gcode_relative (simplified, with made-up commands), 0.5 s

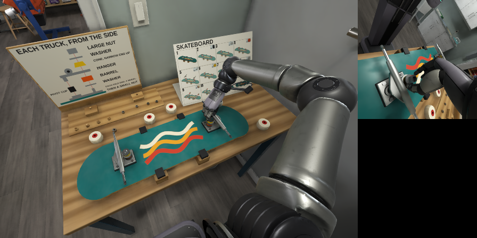R 437 -325 128, 0 -1 -100, -37 93 -1, 15, tips 13 20 104, 13 59 105, 6 37 62, -8 34 55. Base. Head -25 52. Camera 120 -34 635, 56 -26 -79, -42 -91 0

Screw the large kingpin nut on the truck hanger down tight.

G91 G1 X-0.2 Y0.5 Z0.6 A0.0 B0.0 C0.8 S14.8
M100 (thumb) 0.0 2.3 -0.1
M100 (index) 0.0 -1.4 0.0
